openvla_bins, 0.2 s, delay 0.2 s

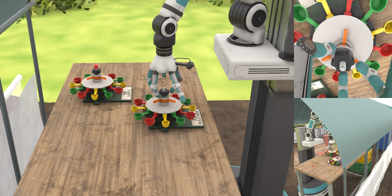R 63 -27 1355, 1 89 46, -97 12 -22, 49, tips 0 -32 146, 112 -37 129, 19 26 147, -19 26 147, -112 -37 130. Base. Camera 722, -1 -89 -46

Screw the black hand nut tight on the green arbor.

129 128 128 128 57 91 79 128 128 128 128 128 128 128 128 128 128 128 128 128 128 128 128 128 128
